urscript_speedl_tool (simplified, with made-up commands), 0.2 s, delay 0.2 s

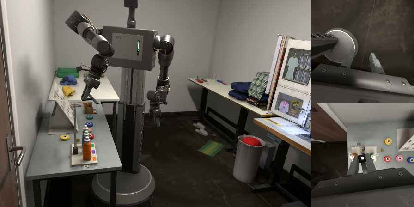R -352 405 1235, -36 91 -20, -50 0 87, 21. L 72 656 1550, 20 98 6, 27 0 -96, 46. Base. Camera 750, 3 31 95, 100 -9 0

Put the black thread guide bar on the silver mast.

right: speedl(in_tool([0.037, -0.023, 0.035, -0.09, 0.03, 0.25]), a=5)
right: rq_move(227)
left: speedl(in_tool([0.000, 0.000, 0.000, 0.00, 0.00, 0.00]), a=5)
left: rq_move(149)
set_base([0.000, 0.000, 0.00])
